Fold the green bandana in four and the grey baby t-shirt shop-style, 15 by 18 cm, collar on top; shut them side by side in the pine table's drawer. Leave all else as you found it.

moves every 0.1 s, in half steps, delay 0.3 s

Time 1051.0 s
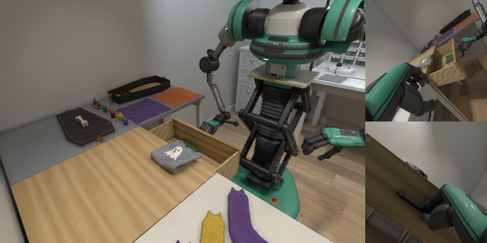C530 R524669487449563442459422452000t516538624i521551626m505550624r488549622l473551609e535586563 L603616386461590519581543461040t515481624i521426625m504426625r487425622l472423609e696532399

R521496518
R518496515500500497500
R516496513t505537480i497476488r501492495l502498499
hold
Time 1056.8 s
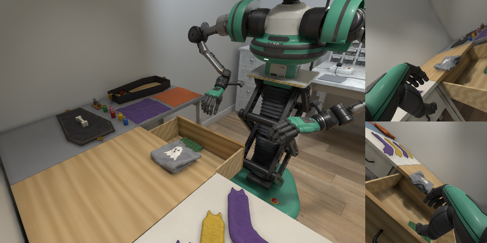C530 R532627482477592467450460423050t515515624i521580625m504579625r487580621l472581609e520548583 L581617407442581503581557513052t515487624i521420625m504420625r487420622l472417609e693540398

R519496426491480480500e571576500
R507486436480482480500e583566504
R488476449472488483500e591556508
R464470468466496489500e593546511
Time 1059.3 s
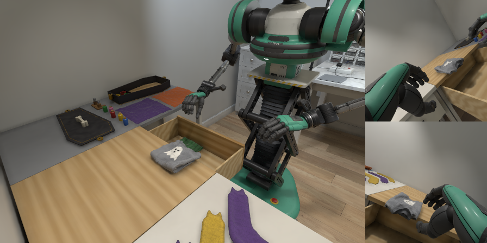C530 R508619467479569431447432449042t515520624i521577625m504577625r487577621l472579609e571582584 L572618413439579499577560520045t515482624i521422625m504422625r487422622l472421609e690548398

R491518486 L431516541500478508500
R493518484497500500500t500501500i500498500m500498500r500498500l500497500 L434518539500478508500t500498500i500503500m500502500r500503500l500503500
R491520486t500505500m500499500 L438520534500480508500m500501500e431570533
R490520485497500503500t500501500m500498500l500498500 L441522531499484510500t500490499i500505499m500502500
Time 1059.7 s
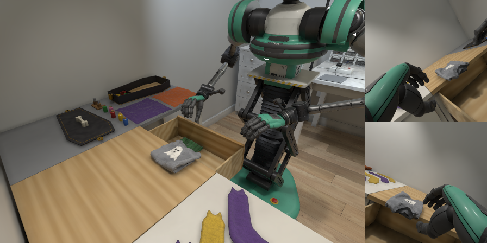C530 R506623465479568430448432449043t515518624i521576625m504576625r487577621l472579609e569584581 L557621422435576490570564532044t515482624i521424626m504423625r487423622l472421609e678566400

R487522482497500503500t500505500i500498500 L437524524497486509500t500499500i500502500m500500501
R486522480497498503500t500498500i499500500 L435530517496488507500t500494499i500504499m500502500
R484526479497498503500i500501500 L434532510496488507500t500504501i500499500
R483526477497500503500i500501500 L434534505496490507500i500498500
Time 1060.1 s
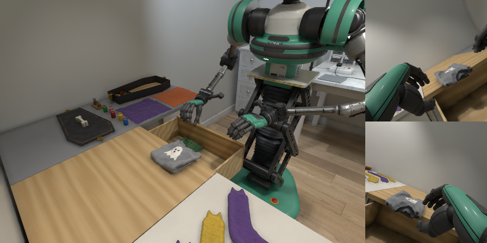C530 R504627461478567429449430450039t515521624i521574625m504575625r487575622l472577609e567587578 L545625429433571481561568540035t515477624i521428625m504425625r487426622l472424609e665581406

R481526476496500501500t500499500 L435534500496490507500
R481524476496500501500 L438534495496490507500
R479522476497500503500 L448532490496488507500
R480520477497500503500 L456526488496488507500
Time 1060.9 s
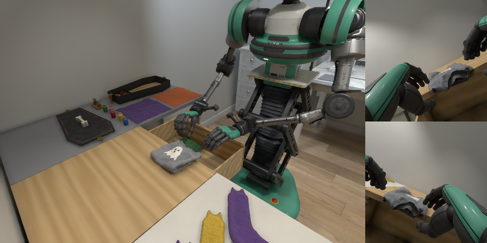C530 R497636452477562425451426453040t515519624i521574625m504574625r487575622l472577609e560593566 L520638428430563466547576545038t515480625i521427625m504426625r487426622l472424609e639594423

R480510480499500501500 L483510480499500501500
R482508485499500501500 L486508480499500501500
R487506487499500501500 L490506487499500501500
R491504492 L493502490
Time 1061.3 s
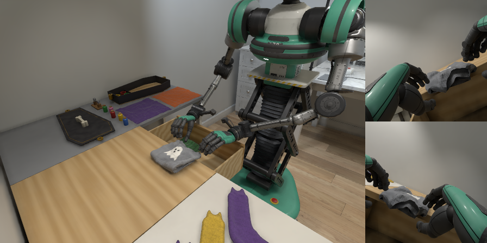C530 R493639448476561424453425454040t515519624i521574625m504574625r487575622l472577609e556595560 L515641424429561465545578544038t515480625i521427625m504426625r487426622l472424609e633594425

hold
L500500497
hold
hold
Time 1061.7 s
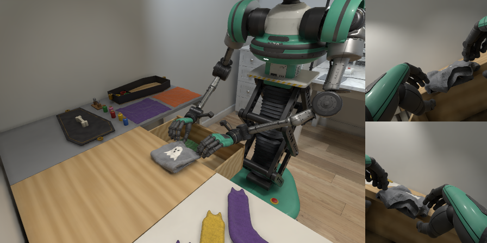C530 R490640445476560424454424455040t515519624i521574625m504574625r487575622l472577609e553596557 L513642421428560464544579543038t515480625i521427625m504426625r487426622l472424609e630593425

hold
R499500499 L499500499
R497500497 L497500497
R494500494 L496500496
R494500494 L493500496
R493500493 L491500494
R493502493 L490500493
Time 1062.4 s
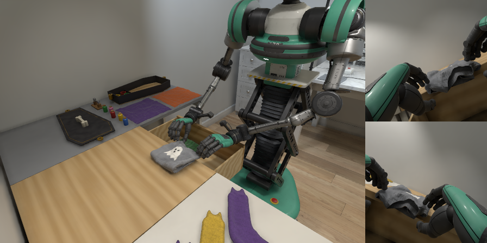C530 R490640445476560424454424455040t515519624i521574625m504574625r487575622l472577609e553596556 L513642421428560464544579543038t515480625i521427625m504426625r487426622l472424609e629593425

R491502492 L490500493
R494500492 L491500494
R496500493 L496500496
R497500497 L497500497
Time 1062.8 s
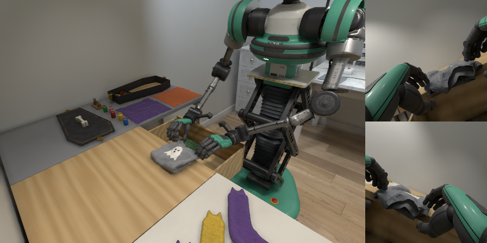C530 R488641444476560424453424455040t515519624i521574625m504574625r487575622l472577609e552596555 L511642420428560464544579543038t515480625i521427625m504426625r487426622l472424609e628592426

L497498497
L499498499
hold
hold
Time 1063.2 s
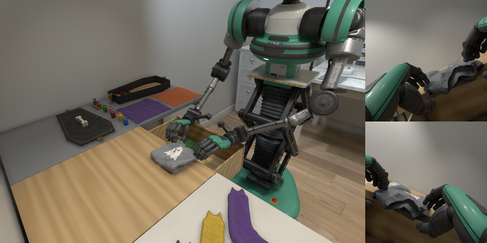C530 R487641442476560424453424455040t515519624i521574625m504574625r487575622l472577609e551596553 L510643419428560464544579543038t515480625i521427625m504426625r487426622l472424609e627592426

hold
hold
L501500499
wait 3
Rt500501500i500499500m500499500r500495500l500496500 Lt500498499i500501500m500501500r500505500l500505500
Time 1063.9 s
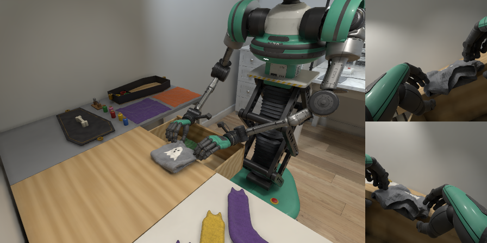C530 R487641442476560424454424455040t515519624i521574625m504574625r487575622l472577609e551596553 L510642419428560464544579543038t515480625i521427625m504426625r487426622l472424609e627592426

Rt500506500i500497500r500494500l500494500 Lt500493499i500502500r500506500
Rt500502500i500498500m500498500r500498500l501498500 Lt500497500m500502500r500502500l500502500
Rt500503500m500499500r500497500l501497500 Lt500498500m500501500r500503500l501502500
Rt501510498i500495499m500496499r500497500l500497500 Lt501491498i500505499m500503499r500503500l501503500
Rt500501500i500499500m499500500r500499500l500499500 Lt501483496i500509498m500505499
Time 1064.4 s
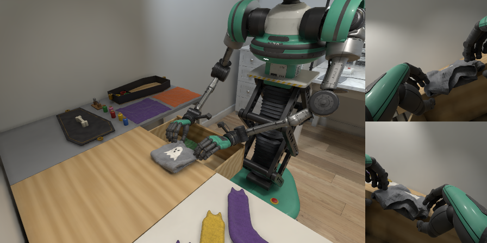C530 R487641442476560424454424455036t515522624i521573625m504573625r487571622l472572609e551596553 L510642419428560464544579543033t515476624i521428625m504427625r487431622l472428609e627592426

Rt500507499i500496500m500498500r500497500l500498500 Lt501483495i500509498m500505499r500502500l500503500
Rt499495501i500501501m500500501r500502500l500503500 Lt500491497m500504499r500502500l500503500
Rt500500501i500497500m500496500r500499500l500499500 Lt500494498i500505499m500504499r500503500l500504500
R500498500t500500501i500499500m500499500r500497500l500496500 L500498500i500504500m500504500r500503500
Rt501510498i500494499m500498499 Lt500496500i500504500
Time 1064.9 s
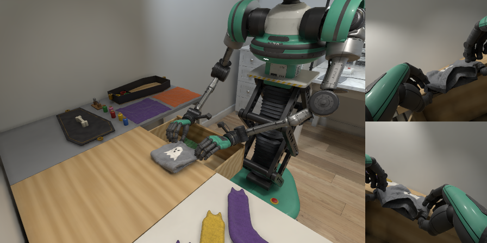C530 R487641442476560424454424455028t515527624i521570625m504571625r487568622l472570609e551596553 L510642419428560464544579543012t516461621i521437623m504432624r487434622l473431609e627592426

Rt502518495i500491498m500496499r500496500l500496500 L500496500t500496499i499504499m500503500r500503500l500502500
Rt502519494i500490498m500495499 Lt501495499i499505499m500503500r500503500l500503500
Ri500493498m500495499r500497500l500498500 Lt501494498m500504499r500504500l500503500
Ri500495499r500497500l500497500 Li500506498l500503500
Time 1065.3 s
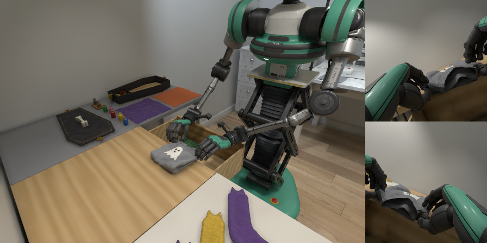C530 R487641442476560424454424455023t515529624i521567625m504569625r487566622l472567609e551596553 L510642419428560464544579543004t516457620i521440624m504437624r487437622l473435609e627592426

Rt500505499i499495499m500497500r500497500l500497500 Lt501493498m500503500r500502500
Rl500497500 Li500507498
Rt500506498i500494498m500497500r500498500 Lr500501500l500501500
Rt500507497i500493498m500497499r500497500l500497500 Lt501492497i500508498m500503499r500502500l500502500
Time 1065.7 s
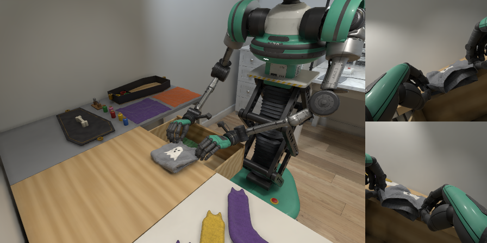C530 R487641442476560424454424455002t517544620i521559624m504563624r487562622l472564609e551596553 L510642419428560464544579543001t516456620i520440624m504440623r487441622l473439609e627592426

Rm500497499
Rt500507497 Li500509498
Rt500508497 Lt500491497m500503499r500501500l500501500
Ri500492497m501497499 Lr500501500
Rr500499500 Lt500490496i499509497m501504499r500502500l500502500
Rl500499500 Lt500489496i499510497
Ri499492498
R500498500 Lm500504499r500501500
R500496500 L500496500t501488495i499511496r500501500l500501500
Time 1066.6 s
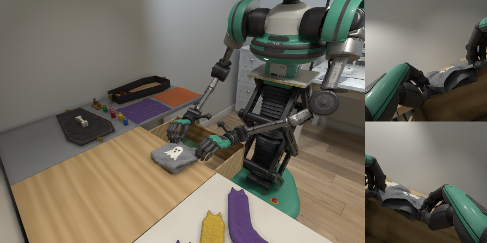C530 R487641442476560424454424455000t517545621i521559624m505560624r487557622l472559609e551596553 L510642419428560464544579543000t517456621i521441625m504442624r487445622l472443609e627592426

R500494500t500509496i500492497m500497499r500499500 L501492499
R500490500 L501488499m500504498r500501500l500501500
R500486500 L501486501
R500482500 L501484501
R500482500 L500482500
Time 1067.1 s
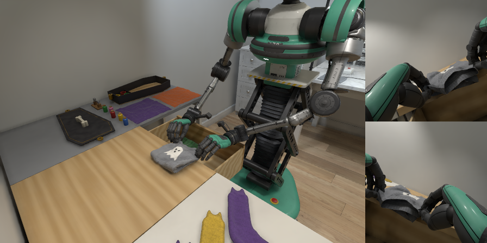C530 R487640442476560424454424455000t517544621i521558625m505560624r487556622l472558609e551596554 L510641418428560464544579543000t516456622i520441625m504443625r487446622l472445609e627592425

R500482500 L501480499
R500482500 L500480500
R501482501 L503480500e504496487
R501480501 L503478503
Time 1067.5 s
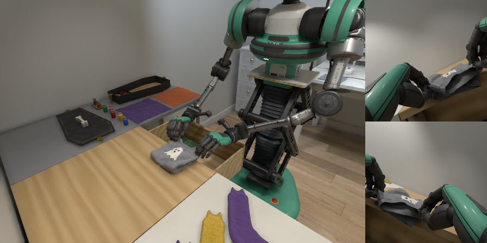C530 R487637442476560424454424455000t517545621i521558625m505560624r487556622l472558609e551595555 L510638419428560464544579543000t516456622i520441625m504443624r487447622l472445609e629592424

R501482504 L503478503
R504482504 L504482504
R506488506 L504486504
R506490506 L506488506
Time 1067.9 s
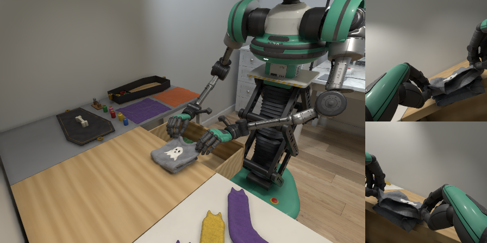C530 R487633443476560424454424455000t517545621i521558625m505560624r487556622l472558609e551595557 L511634419428560464544579543000t516456622i520441625m504443624r487447622l472445609e630591422

R507492507 L509492508
R509494508 L510494510
R509498508 L509498508
R507498507 L506498506
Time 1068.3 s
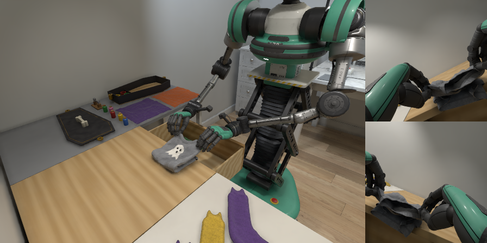C530 R489630444476560424454424455000t517545621i521558625m505560624r487556622l472558609e552594559 L512631420428560464544579543000t516456622i520441625m504443624r487447622l472445609e632591421

hold
L501500501
hold
hold
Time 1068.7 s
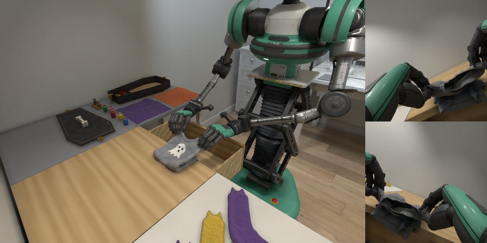C530 R490630445476560424454424455000t517545621i521558625m505560624r487556622l472558609e553594560 L513630421428560464544579543000t516456622i520441625m504443624r487447622l472445609e633592421

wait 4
R501500501
R503500503 L501500501
R506502506 L503502503
R509504506 L504504504
R509504506 L504504504501500499500
R507504507 L506504506
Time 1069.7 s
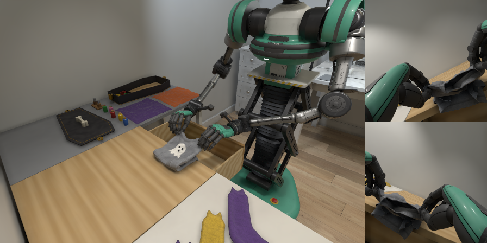C530 R490630445476560424454424455000t517545621i521558625m505560624r487556622l472558609e554594561 L513631421428560464544579543000t516456622i520441625m504443624r487447622l472445609e634592421

R507506507 L504506504501500499500
R507508507 L504508504
R507508507 L504508504
R507508507 L506508506501500499500
